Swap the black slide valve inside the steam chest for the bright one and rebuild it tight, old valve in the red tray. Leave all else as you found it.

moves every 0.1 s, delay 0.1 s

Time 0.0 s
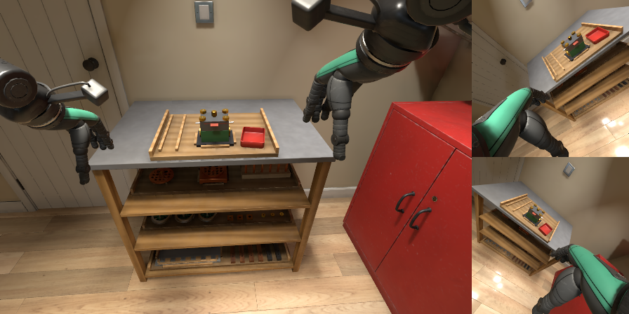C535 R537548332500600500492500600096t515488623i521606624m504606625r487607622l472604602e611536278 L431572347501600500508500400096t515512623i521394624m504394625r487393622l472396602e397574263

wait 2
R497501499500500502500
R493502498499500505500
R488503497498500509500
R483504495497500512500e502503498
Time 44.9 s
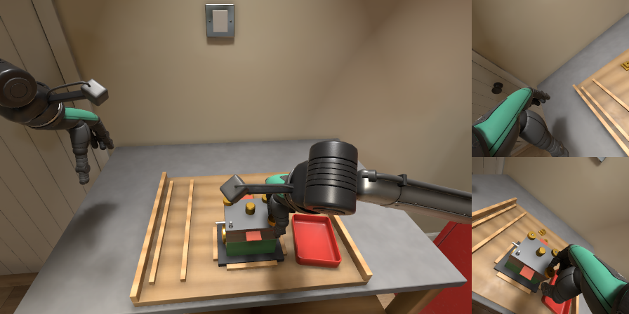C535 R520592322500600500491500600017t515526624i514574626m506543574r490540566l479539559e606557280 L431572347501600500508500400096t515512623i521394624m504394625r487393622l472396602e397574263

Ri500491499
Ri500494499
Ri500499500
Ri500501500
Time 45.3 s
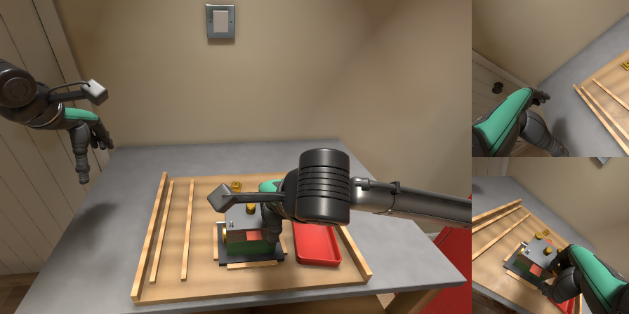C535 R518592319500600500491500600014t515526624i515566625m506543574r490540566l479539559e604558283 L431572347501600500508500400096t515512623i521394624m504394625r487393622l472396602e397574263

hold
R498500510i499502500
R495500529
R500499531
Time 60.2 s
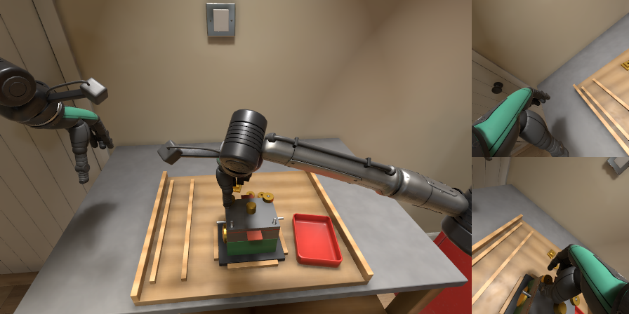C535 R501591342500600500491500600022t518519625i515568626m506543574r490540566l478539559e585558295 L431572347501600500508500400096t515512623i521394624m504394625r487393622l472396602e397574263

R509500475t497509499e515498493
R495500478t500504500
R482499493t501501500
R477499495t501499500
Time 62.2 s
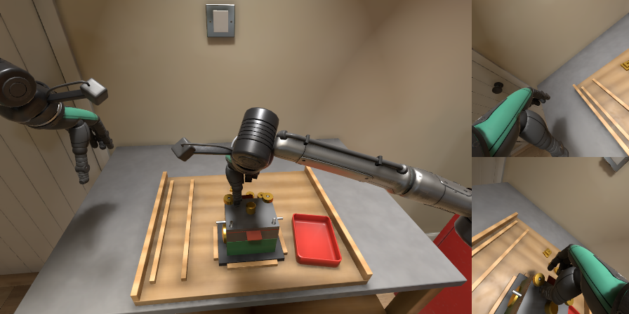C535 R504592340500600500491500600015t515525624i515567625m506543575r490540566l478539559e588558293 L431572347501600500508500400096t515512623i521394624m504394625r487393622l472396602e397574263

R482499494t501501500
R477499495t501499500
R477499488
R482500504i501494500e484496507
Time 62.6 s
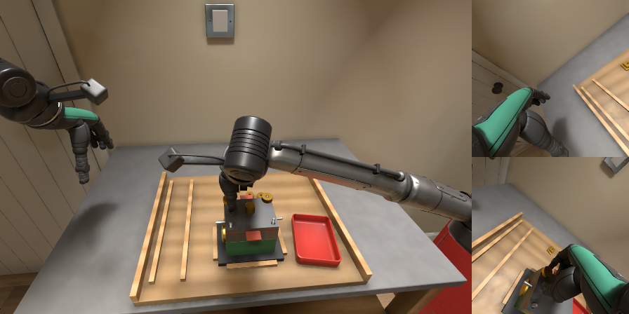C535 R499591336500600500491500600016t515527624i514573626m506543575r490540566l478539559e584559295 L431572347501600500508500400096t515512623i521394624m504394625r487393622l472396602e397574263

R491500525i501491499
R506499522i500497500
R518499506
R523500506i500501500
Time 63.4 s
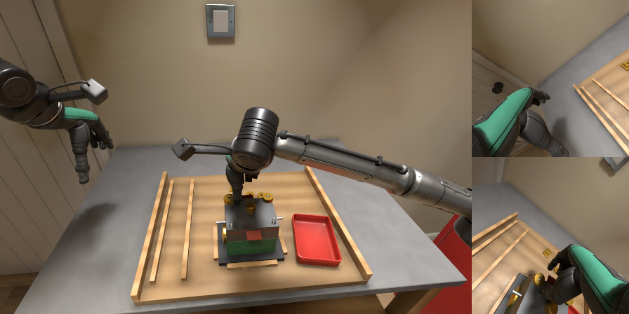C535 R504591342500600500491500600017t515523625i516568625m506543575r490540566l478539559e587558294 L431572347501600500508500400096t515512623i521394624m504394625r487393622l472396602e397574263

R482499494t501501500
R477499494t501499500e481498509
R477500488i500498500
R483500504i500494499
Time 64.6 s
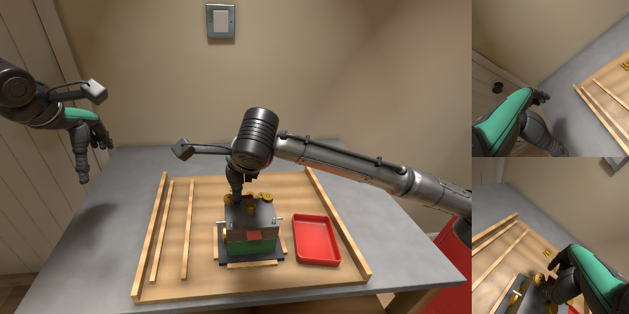C535 R504592340500600500491500600016t515525624i515568625m506543575r490540566l478539559e588558293 L431572347501600500508500400096t515512623i521394624m504394625r487393622l472396602e397574263

R482499494t501500500
R476499495
R477500489
R483500504i501494499
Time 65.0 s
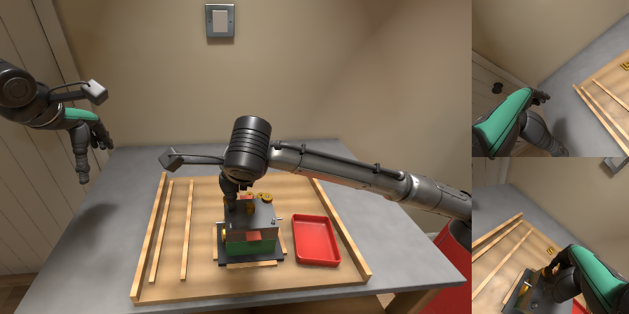C535 R499591336500600500491500600016t515526624i514573626m506543575r490540566l478539559e584558295 L431572347501600500508500400096t515512623i521394624m504394625r487393622l472396602e397574263

R491500525i501492499
R506499522i500497500e502496500
R518500506e517497495
R523500505e521498493
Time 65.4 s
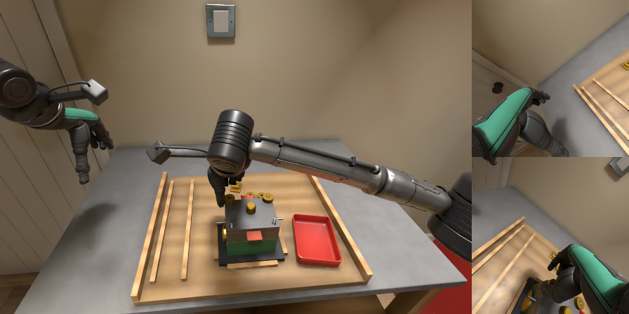C535 R497592342500600500491500600014t517526624i515567625m506543574r490540566l478539559e582558296 L431572347501600500508500400096t515512623i521394624m504394625r487393622l472396602e397574263

R523500511t496501500i500501500
R518500496t494505499
R510500475t496509499
R495500478t499504499
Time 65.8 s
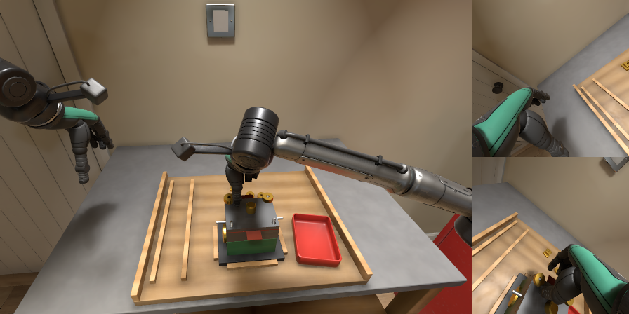C535 R504591342500600500491500600017t515523625i515568625m506543574r490540566l478539559e587558294 L431572347501600500508500400096t515512623i521394624m504394625r487393622l472396602e397574263

R482499494t501501500i500499500
R477499494
R478500485t501499500
R486500485i501494499
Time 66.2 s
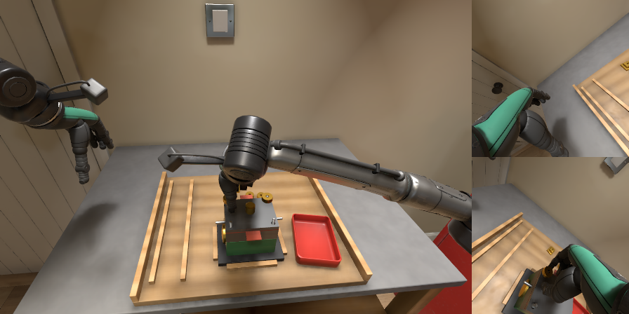C535 R498591335500600500491500600017t515526624i514575626m506543575r490540566l478539559e582559295 L431572347501600500508500400096t515512623i521394624m504394625r487393622l472396602e397574263

R494500491i500490499
Ri500494499
Ri500499500
R500500504i500501500
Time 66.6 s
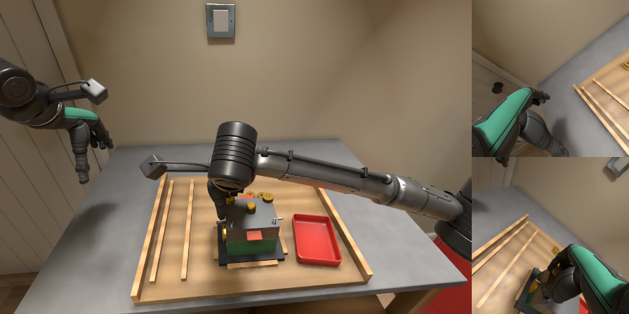C535 R495591333500600500491500600013t515526624i515566625m506543574r490540566l478539559e581559296 L431572347501600500508500400096t515512623i521394624m504394625r487393622l472396602e397574263

R497500520i500502500e496495503
R497500534e493493504
R506500523
R517499505
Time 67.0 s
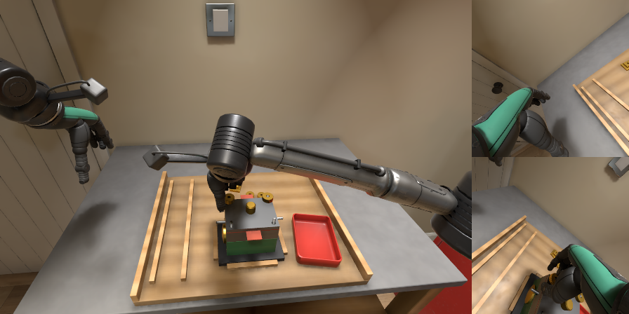C535 R495592340500600500491500600014t515526624i515568625m506543575r490540566l478539559e580558297 L431572347501600500508500400096t515512623i521394624m504394625r487393622l472396602e397574263

R523499505
R523499512
R518500496t495506499
R510500475t497510499
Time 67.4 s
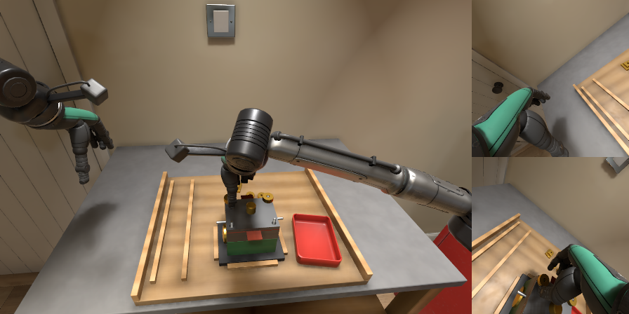C535 R503591344500600500491500600020t515520625i515568625m506543575r490540566l478539559e587558294 L431572347501600500508500400096t515512623i521394624m504394625r487393622l472396602e397574263

R494500477t499504500
R482499493t501500500
R477499494
R477500488e483498508
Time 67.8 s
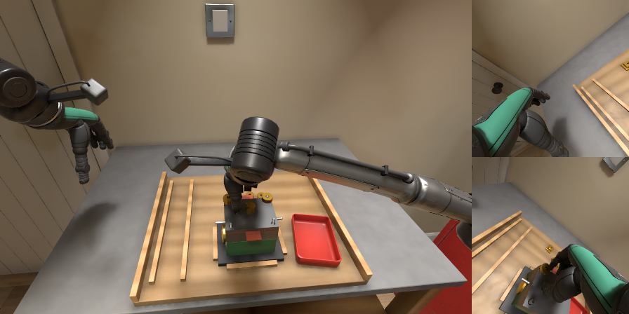C535 R500592337500600500491500600015t514527624i515571626m506543575r490540566l478539559e584559295 L431572347501600500508500400096t515512623i521394624m504394625r487393622l472396602e397574263

R483500505i501494499
R492500526i500492499
R506498522i500498500
R518499506
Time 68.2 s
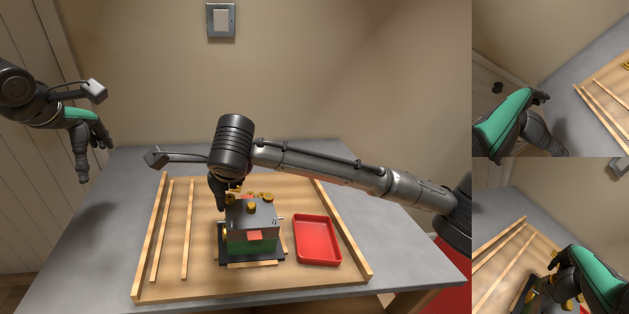C535 R495591340500600500491500600014t515526624i515568625m506543574r490540566l478539559e580558297 L431572347501600500508500400096t515512623i521394624m504394625r487393622l472396602e397574263

R523500505
R522500511
R517500495t497506499
R508500474t500507499e514499493
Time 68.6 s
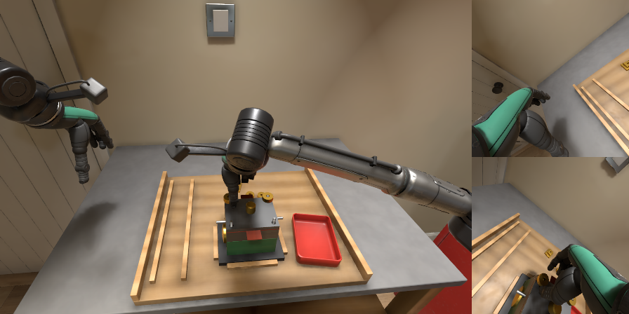C535 R503591344500600500491500600017t514523625i516567625m506543574r490540566l478539559e587558294 L431572347501600500508500400096t515512623i521394624m504394625r487393622l472396602e397574263

R494500478t500502500
R482499494
R477500494
R478500488
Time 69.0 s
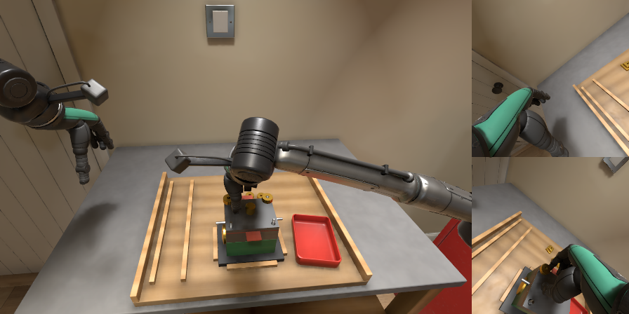C535 R501592337500600500491500600015t514526624i515570626m506543575r490540566l478539559e586558294 L431572347501600500508500400096t515512623i521394624m504394625r487393622l472396602e397574263

R484500505i500494499
R493500526i500494499
R506499522i500498500
R518500506i499500500
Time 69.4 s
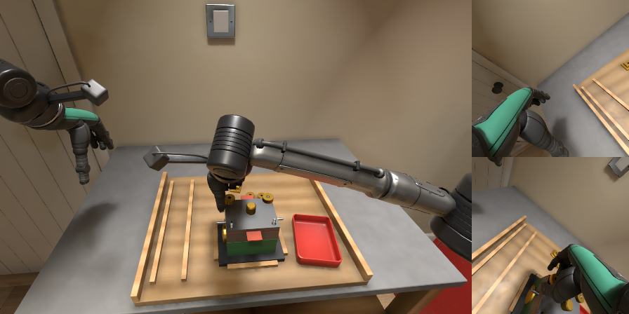C535 R495592341500600500491500600014t514526624i515567625m506543574r490540566l478539559e580558297 L431572347501600500508500400096t515512623i521394624m504394625r487393622l472396602e397574263

R523500505e521497493
R523500511
R517499496
R508500474t500507499
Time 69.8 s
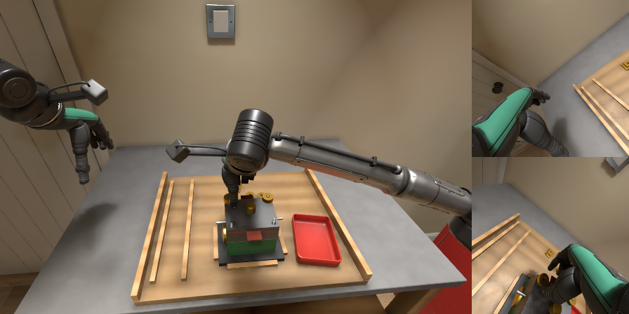C535 R503592344500600500491500600017t514523625i515568625m506543574r490540566l478539559e587558294 L431572347501600500508500400096t515512623i521394624m504394625r487393622l472396602e397574263

R494500477t500502500
R483499495t501500500
R485498507t501499500
R492497508i501498500
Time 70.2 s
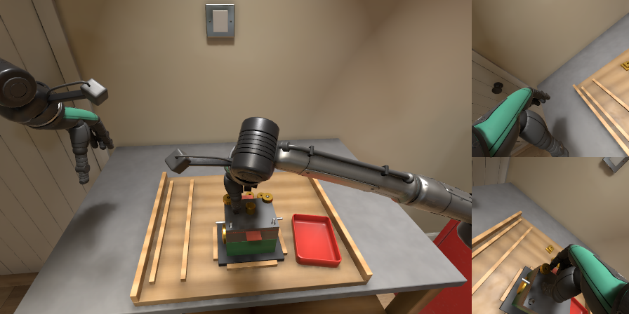C535 R500592338500600500491500600015t515527624i514570626m506543575r490540566l478539559e584559295 L431572347501600500508500400096t515512623i521394624m504394625r487393622l472396602e397574263

Ri501498500
R500498502
hold
Rt500505500i500494500
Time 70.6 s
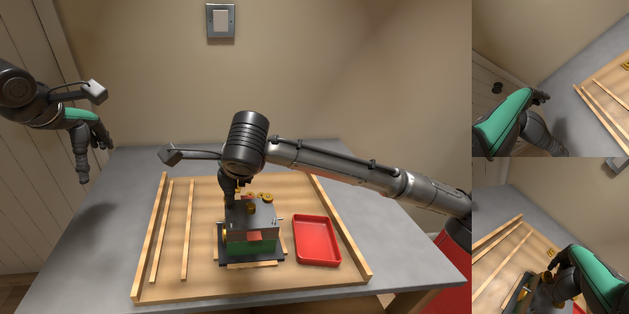C535 R499591339500600500491500600014t515526624i515568626m506543575r490540566l478539559e584558295 L431572347501600500508500400096t515512623i521394624m504394625r487393622l472396602e397574263

hold
Ri500494500
Rt500502499i500497499
Rt501506498i501493497m500500498r500500498l501500499
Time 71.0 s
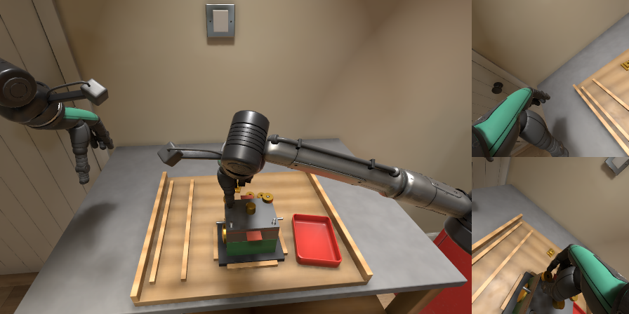C535 R499591339500600500491500600009t515529625i515563626m506543575r490540566l478539559e584558295 L431572347501600500508500400096t515512623i521394624m504394625r487393622l472396602e397574263

Rt501511497i502488496m500500497r500500497l501500497
R500499499500497500500t501513496i502488496m500500497r500500497
R500498499500491500500m500500497r500500497l501500497
R500497500500489500500m500500497r500500497
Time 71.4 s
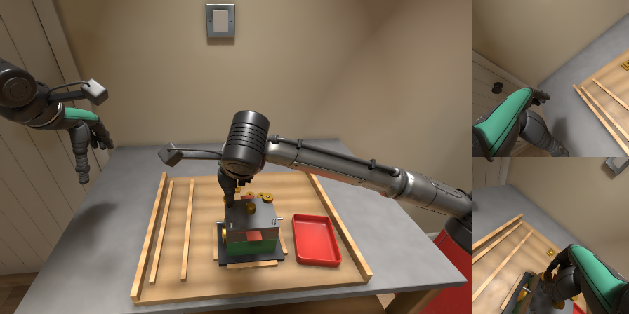C535 R499591339500600500488500599008t515530624i516562625m506544572r490540563l479539557e585558295 L431572347501600500508500400096t515512623i521394624m504394625r487393622l472396602e397574263

R500496500500491500500t501512497m500500497r500500497l501501498
R501496500500495500500m500500497r500500497l500500498e505495499
hold
Rm500500497r500501497l500500498
